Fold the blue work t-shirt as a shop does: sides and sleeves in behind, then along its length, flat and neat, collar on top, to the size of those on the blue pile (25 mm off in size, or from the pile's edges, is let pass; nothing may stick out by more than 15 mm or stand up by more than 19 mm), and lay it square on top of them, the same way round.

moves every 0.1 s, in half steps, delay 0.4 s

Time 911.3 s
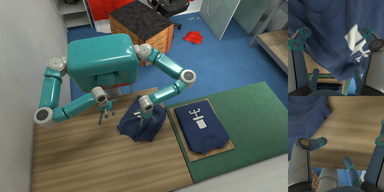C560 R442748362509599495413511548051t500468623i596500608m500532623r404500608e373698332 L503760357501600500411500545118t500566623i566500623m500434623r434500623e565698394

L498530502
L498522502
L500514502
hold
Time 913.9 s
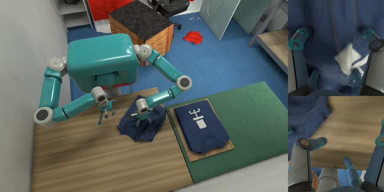C560 R442748362509599495413511548051t500468623i596500608m500532623r404500608e373698332 L498778361500600500413500549119t500566623i566500623m500434623r434500623e562710393

hold
Lr499500500
L500502500t500500499
Li501500500
hold
Lm500501501
hold
Lt500500501
hold
hold
L500502502r501500501
Lm500501500
hold
hold
Lt500499500
hold
Lr500500499
hold
hold
hold
Li499500500m500502500
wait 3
Lt500500501m500502501
Lr500500501
Li501500500
hold
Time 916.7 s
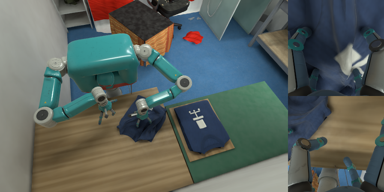C560 R442748362509599495413511548051t500468623i596500608m500532623r404500608e373698332 L498778361500600500413500549119t500566624i566500623m500434623r434500623e562711393

Lr501500500
hold
Lt500499499
Lm500502501
hold
hold
hold
Li499500500
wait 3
Lt500500501
hold
hold
B500500495
Lt500499500i500500501 B500500485
B500500472
L496502501500500500500i501500500m500502501 B500499462
R498498500 B500498454
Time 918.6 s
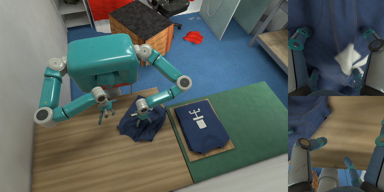C560 R442748362509599495413511548051t500468623i596500608m500532623r404500608e373698332 L498778361500600500413500549119t500566623i566500623m500434623r434500623e562710393

B500497445
B500495438
B500494432
B500492429
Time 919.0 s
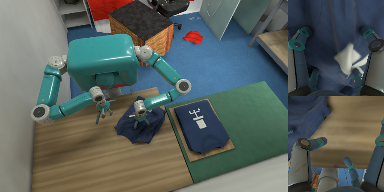C560 R437748362509599494418511556051t500468623i596500608m500532623r404500608e363698339 L492778356500600500417500556118t500566623i566500624m500433623r434500623e557711379

R498498500 L498502498t500501500 B500489425
B501487423
Lm500503501 B501485422
B502482425
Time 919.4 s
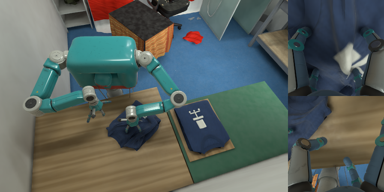C560 R426748363508599493428511568051t500468623i596500608m500532623r404500608e351698351 L480778348500600500428500569119t500566623i566500623m500433623r434500623e549711362

B503480427
L498502500 B504477433
B504476444
Li501500499 B503473455
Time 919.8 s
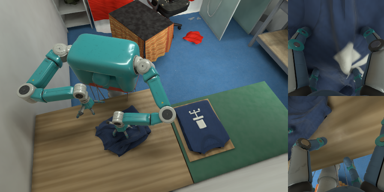C560 R411748367506599491445511583051t500468623i596500608m500532623r404500608e336698372 L460778339500600500445500584119t500566623i566500623m500433623r434500623e531711337

B502471463
R500498500 Lt500499499 B502470466
Lt500499500 B501469473
L500502500m500503500 B501467485
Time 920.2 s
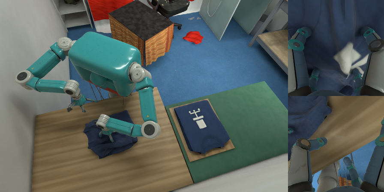C560 R397748372504599490467511594051t500468623i596500608m500532623r404500608e324698397 L438778334500600500467500594119t500567623i566500623m500434623r434500623e504711314

hold
hold
hold
R502498500 Li500500501
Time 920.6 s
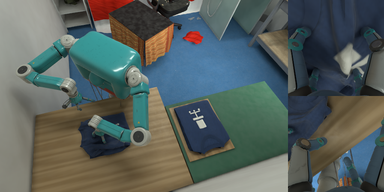C560 R392748375503599490475511596051t500468623i596500608m500532623r404500608e322698404 L429778334501600500475500597119t500566623i566500623m500434623r434500623e496711309

Lm500502501
Lm500501501
hold
hold
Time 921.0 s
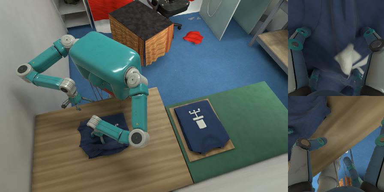C560 R391748375503599490476511597051t500468623i596500608m500532623r404500608e322698406 L428778333500600500477500597118t500566623i567500623m500435623r434500623e494711308

L500498500 B500500500
L498500500
L496502499500498500500
L491502495500494500500
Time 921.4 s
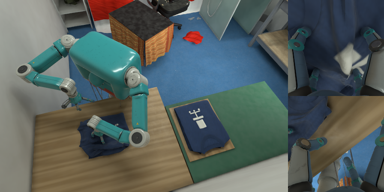C560 R391748375503599490476511597051t500468623i596500608m500532623r404500608e322698405 L428778333500600500476500597118t500566623i566500623m500434623r434500623e494711308

R500498502 L485502492500494500500
L480500491500492500500
L478500491500490500500m500501500
L478502489500490500500m500500499
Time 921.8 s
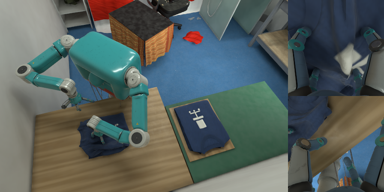C560 R391748375503599490476511596051t500468623i596500608m500532623r404500608e322698405 L428778333500600500476500597118t500566623i566500624m500435623r434500623e494711308

L476502487500488502500m500500499
L476500487500488502500i499500499m500499500
L476500489500488500500t500499501m500500501
L476502489500488500500i500500499r501500501
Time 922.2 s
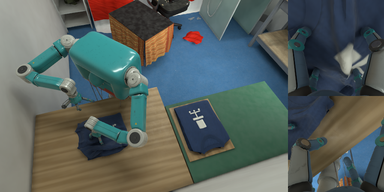C560 R391748375503599490476511596051t500468623i596500608m500532623r404500608e322698405 L424778331501600499470501595118t500566623i566500624m500435623r434500623e491711308

L476500489500488500500
L478500487500488500500i501500500
L476502487500488500500t500499500
L476502487500488502500i501500500
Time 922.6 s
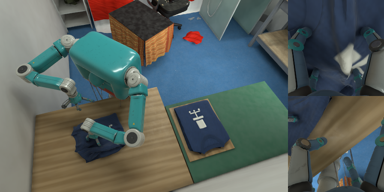C560 R391748375503599490476511597051t500468623i596500608m500532623r404500608e322698405 L419778329500600500462500593119t500566623i565500623m500433623r434500623e487712308

L476500487498488502500r501500500
R502498500 L476500487498488500500m500502501
L476502489500488500500
L478502489500490500500t500499500i501500501
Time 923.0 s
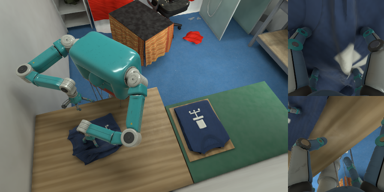C560 R391748375503599490476511597051t500468623i596500608m500532623r404500608e322698405 L414778326501600500453500588119t500566624i566500623m500433623r434500624e482713309

L480500491500492500500
L485500492500492502500m500502500
L489502496500494502500
L493502497500496500500r501500500
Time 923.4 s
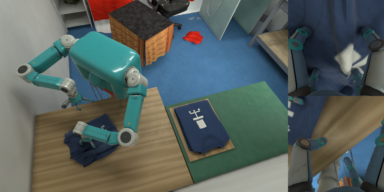C560 R391748375503599490476511597051t500468623i596500608m500532623r404500608e322698405 L409778324500600500447500585119t500566623i566500623m500433623r434500623e479713309

L496500499
Lt500500499
Li500500499
Lt500501500
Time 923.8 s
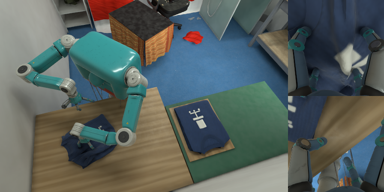C560 R391748375503599490476511597051t500468623i596500608m500532623r404500608e322698405 L406778322500600500442500582118t500565623i567500624m500434623r434500623e476713310

Li500500499
hold
hold
L500492500
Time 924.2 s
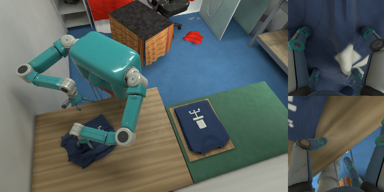C560 R391748375503599490476511597051t500468623i596500608m500532623r404500608e322698405 L405778322500600500442500581118t500566623i566500624m500434623r434500623e476713310

L500484500
L500474500r501500500
L500466502
L500458502m500499500r499500500
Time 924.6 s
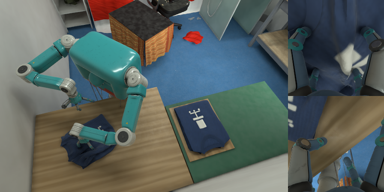C560 R391748375503599490476511597051t500468623i596500608m500532623r404500608e322698405 L405778322500600500442500581119t500566623i566500623m500434623r434500623e476713310

L502452500r499500500
L502452500
L500456502
L500470502
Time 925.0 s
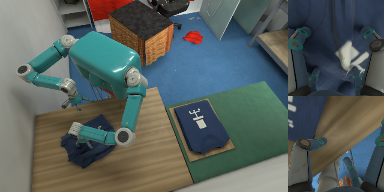C560 R391748375503599490476511597051t500468623i596500608m500532623r404500608e322698405 L405773322500600500442500581118t500566623i566500623m500435623r435500623e476711309

hold
hold
hold
Li502500500r498500500
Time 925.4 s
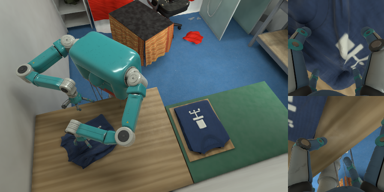C560 R391748375503599490476511597051t500468623i596500608m500532623r404500608e322698405 L405763322500600500442500581119t500567623i566500623m500434623r434500623e476706308

Lt500502500i509500498m500498500r490500497
Lt500504500i516500495m500496500r482500493
Lt500505500i524500489m500494500r480500491
Lt500504500r480500489
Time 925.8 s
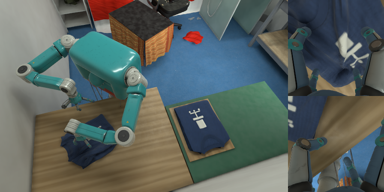C560 R391748375503599490476511597051t500468623i596500608m500532623r404500608e322698405 L405762322500600500442500581119t500567623i566500623m500434623r434500623e476705308

Li511500492r486500491
Li507500494r492500494
hold
hold
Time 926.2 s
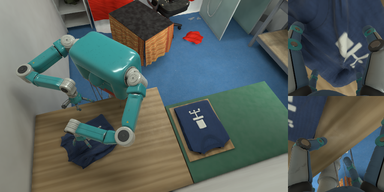C560 R391748375503599490476511597051t500468623i596500608m500532623r404500608e322698405 L405762322500600500442500581126t500570623i582500618m500430623r418500618e476705308

R496496501t500505500m500495500 L500496500t500492500m500509500
R491496497500498500500 L500496498t500488500m500512500
R485498492m500495500 L499494496t500488500m500511500
R478498489502496500500t500508497i498500502m500488496r502500501 L501492492t500491500m500510500
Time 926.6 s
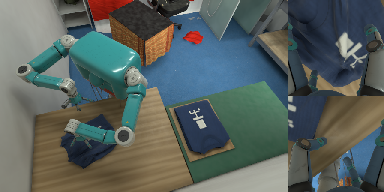C560 R391748375503599490476511597051t500468623i596500608m500532623r404500608e322698405 L405762322500600500442500581126t500573623i595500609m500427623r404500609e476705308

R469498484502494502500t500501500i500500501m500499500r501500500 L500490488t500494500m500511500
R463498479502492502500r499500500 L498490486t500495500m500511500
R458500474502490502500 L497490482t500495500m500511500
R453500469502490502500i501500499r499500500 L499490480t500494500m500511500
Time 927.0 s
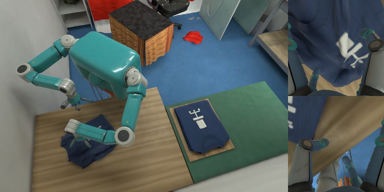C560 R389748374503599490475511596042t500473623i596500608m500528623r404500608e320698406 L405762321500600500442500581109t500561623i596500608m500438624r404500609e476705308

R450500465502490502500 L499490478t500493500m500511500
R452500463502488502500 L497490478t500492500m500511500
R454502460502488502500 L497490478498498500500t500492500m500512500
R458502460502488502500 L496492476t500492500m500511500
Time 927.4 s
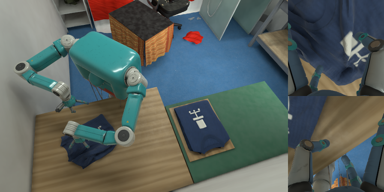C560 R381748369503600492469509595038t500474623i595500610m500526623r404500608e317697410 L405760318500600500442500581090t500554623i596500608m500451624r404500609e476704308

R464502461502488502500 L496494476t500490500m500506500
R470502462502488502500 L497494478t500488500m500505500
R474504463502488502500 L495494479t500496499m500503499
R479504465502488502500 L495494479t500491497i498500502m500516495r501500501
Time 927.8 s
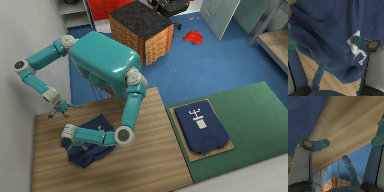C560 R370749360502600494461506592039t500474623i595500610m500527623r404500609e315697412 L404759313500600500441500581068t500545624i596500608m500463624r404500609e476702308

R485504466502488502500 L495496479t500496500i501500500m500501500r500500499
R489504467503488504500 L497498478t500492498i499500501m500509497r501500500
R495506468503488504500 L497500478t500499501i500500499m500493502r499500499
R500506472502488502500 L495502479r497500497
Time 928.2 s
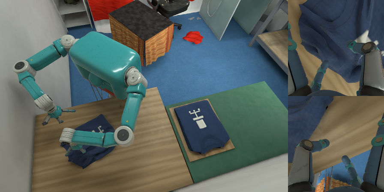C560 R363750352502600497453504588039t500474623i595500609m500527623r404500609e317697410 L403758307500600500441500581049t500533623i596500608m500471624r404500609e475702308

R506508473 L495504479i503500498r497500497
R510512470500498500500 L495504479r497500497
R513516466 L495506479i503500497m500499500r498500498
R515518463 L493508479i501500499r498500498
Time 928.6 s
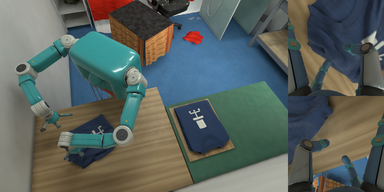C560 R360752344500600499445501583039t500474623i595500609m500527623r404500609e321697406 L402758302500600500441500581035t500527622i595500610m500478621r407500612e474701308

R517520463 L493510481
R517522463 L495508482r498500498
R517520467 L496508484r498500498
R516518471 L496508486r498500498
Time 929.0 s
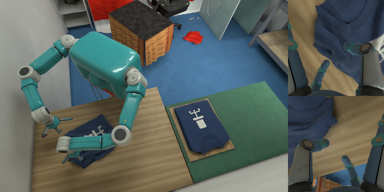C560 R362756337500600500442500581039t500474623i595500609m500527623r404500609e327698401 L401760297500600500441500581043t500529623i596500609m500472623r407500611e472702309

R511514478 L497506490r498500498
R509510482 L499504492
R506504489 L499500496r496500497
R505500493 L500498498
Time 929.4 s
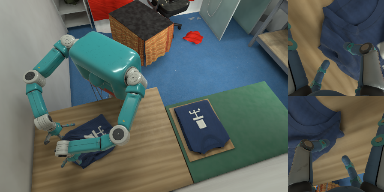C560 R366761328501600500442500581039t500474623i595500609m500527623r404500609e338701394 L399763292500600500441500581043t500529623i596500608m500472623r409500613e469703310

hold
R502498500 L500498502r497500497
Lr497500497
Lr497500497
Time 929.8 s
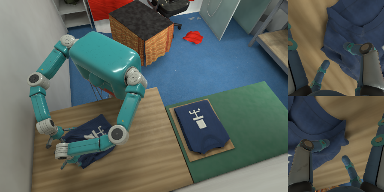C560 R367764325501600500442500581039t500474623i595500609m500527623r404500609e341702392 L399764291500600500441500581043t500529623i596500608m500472623r410500614e468704310

hold
R502500502 L498500502
R506504499 L495504505
R510510497 L491508505
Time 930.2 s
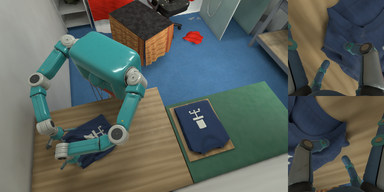C560 R368764324500600500442500582039t500474623i595500609m500527623r404500609e342702392 L399764291500600500441500581043t500529623i596500608m500472623r407500611e468704310

R512514496500498502500 L491514505
R512516496 L491518505500502500500
R510518497 L493518505
R506520499498500500500 L496518503
R502520500 L498520502
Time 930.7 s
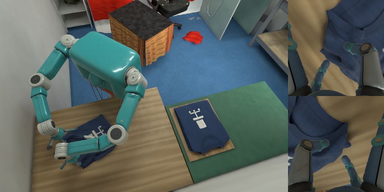C560 R369766324501600500442500582039t500474623i595500609m500527623r404500609e343703391 L397766291500600500441500581043t500529623i596500608m500472623r407500611e467705311

R500520500 L498520502
R500518500 L500518502
R500514502 L502512502
R500508502 L500506502
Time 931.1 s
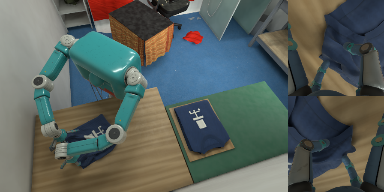C560 R370770323500600500442500581039t500474623i595500609m500527623r404500609e346705390 L396770292500600500442500581043t500529623i596500608m500472623r407500611e464707312

L500502502
hold
hold
hold
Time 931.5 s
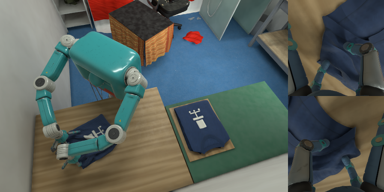C560 R370775323500600500442500581039t500474623i595500609m500527623r404500609e347708390 L395775292500600500442500581043t500529623i596500608m500472623r407500611e464709313

hold
hold
R502500502 L502498500
R502502502 L502502500
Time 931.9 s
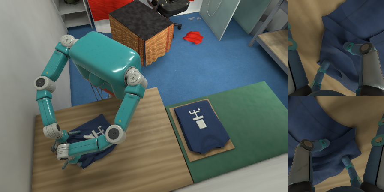C560 R370775323500600500442500581039t500474623i595500609m500527623r404500609e348708390 L395775292500600500442500581043t500529623i596500608m500472623r407500611e464709313

R502504502 L502504502498500500500
R502504502 L500504502
R502504502 L500502502
R500504502 L500504502
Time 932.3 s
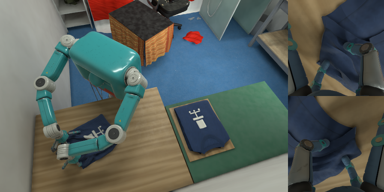C560 R370776323500600500442500581039t500474623i595500609m500527623r404500609e348708390 L395775292500600500442500581043t500529623i596500608m500472623r407500611e464709313

R500504502 L500504502
R500502500 L500502502
hold
R500500502
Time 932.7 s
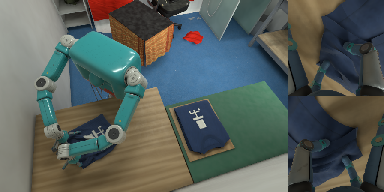C560 R371777323500600500442500581039t500474623i595500609m500527623r404500609e348709390 L395777292500600499442501581043t500529623i596500608m500472623r407500611e464710313

L500500500
hold
hold
hold
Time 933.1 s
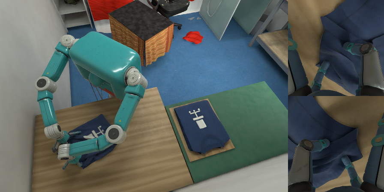C560 R371778322500600500442500581039t500474623i595500609m500527623r404500609e349709390 L395778292500600499442501581043t500529623i596500608m500472623r406500611e463711313

hold
Lm500499501
R502502500t500499501 L502500502
hold
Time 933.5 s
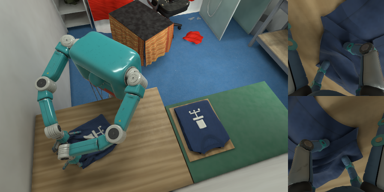C560 R371778323500600500442500581039t500474623i595500609m500526623r404500609e349709390 L395778292500600499442501581043t500529623i596500608m500472623r406500611e463711313

L500502500
R500502502 L500502500
hold
hold
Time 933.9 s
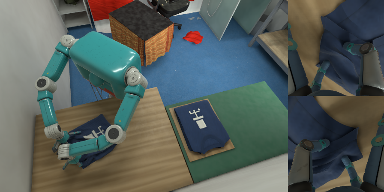C560 R371778322500600500442500581039t500474623i595500609m500527623r404500609e349710390 L396778292500600499442501581043t500529623i596500608m500472623r406500611e463711313

Rt500499500m500500501
hold
hold
hold
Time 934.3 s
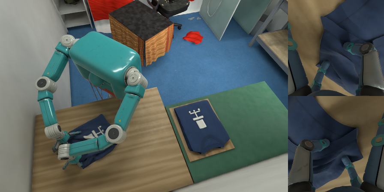C560 R371778323500600500442500581039t500474623i595500609m500527623r404500609e349710390 L395778292500600499442501581043t500529623i596500608m500472623r406500611e463711313

Rt500505500i501500499m500495500 Lt500496500m500505500
L500504502
Rt500505500m500495500 Lt500496500
Rt500505500m500495500 L502502502t500496500m500504500
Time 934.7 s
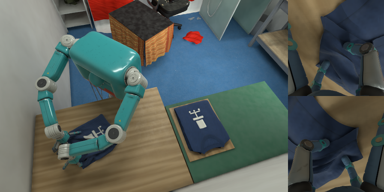C560 R371778323500600500442500581039t500474623i595500609m500526623r404500609e349710390 L395778292500600499442501581043t500529623i596500608m500472623r406500611e463711313

Rt500505500m500495500 Lt500496500m500504500
Rt500505500m500495500 Lt500495500m500504500
Rt500505500m500495500 L500502502t500495500m500504500
R500504502t500506500m500495500 Lt500495500
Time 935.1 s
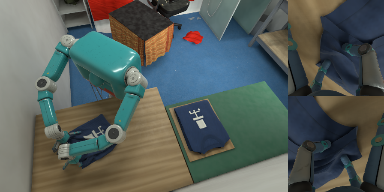C560 R371778323500600500442500581031t500478623i595500610m500523623r404500609e349710390 L395778292500600499442501581036t500525623i596500608m500475623r406500611e463711313

Rt500506500m500494500 Lt500495500m500503501
R500502500t500506500m500494500 Lt500495500m500503501
Rt500507499m500494500 Lt500494500m500504501
Rt500508499m500494500 Lt500494499m500505500
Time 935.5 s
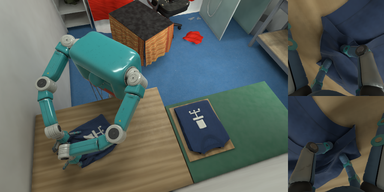C560 R371778323499600500442500581023t500483624i595500610m500519623r404500609e349710390 L396778292500600499442501581028t500520623i596500608m500479622r406500611e463711313

R500504502t500503499m500497499 Lt500494499m500505500
Rt500514492i500500499m500480489r501500501 Lt500493499m500501500
R500502502t500526481i498500502m500465473r503500503
R500502502t500532472i496500504m500459459r506500505 Lt500494500m500499500
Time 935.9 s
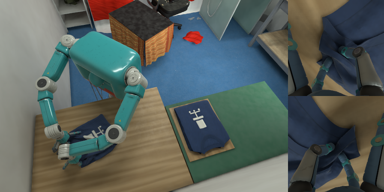C560 R371778322500600500442500581014t500487625i595500610m500515624r404500609e349710390 L395778292500600499442501581021t500516624i596500608m500480623r406500611e463711313

Ri495500504r506500505 Lt500494499
R500502502t500530474i495500504m500462461r506500504 Lt500494496m500507497r498500498
Ri495500504r505500504 Lt500482487i496500503m500526485r500500499
R500502502502502500500r506500504 L504502499t500473477i495500504m500538470r502500502
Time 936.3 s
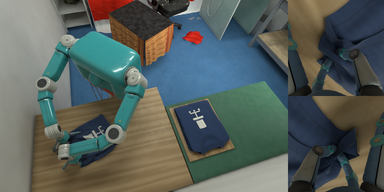C560 R371778322500600500442500581004t500492623i593500611m500510622r405500610e349710390 L395778292500600499442501581014t500510624i596500608m500482623r406500611e463711313

R500504502r506500504 Lt500472475i495500504m500536467r504500503
R500502502500500500500i498500501r504500503 L504500497t500473476i495500504r505500504
Rr504500503 L502502498i495500504r505500504
R498504502 Li495500504r505500504
